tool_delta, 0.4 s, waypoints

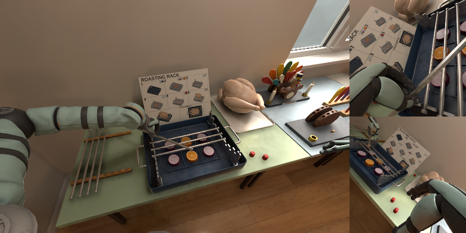R 459 377 189, -19 98 1, -41 -9 91, 80, tips 12 -7 104, 17 85 105, 3 85 106. L -109 491 409, -4 100 -6, -43 -7 -90, 5, tips 13 -29 105, 19 -46 103, 4 -47 102. Base. Head 16 37. Camera 629, -2 68 73, 100 3 0

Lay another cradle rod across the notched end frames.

R500499500500500500501t500500500m500500500 L621478498506506450495t500488496i499506497m499504497 B500500500
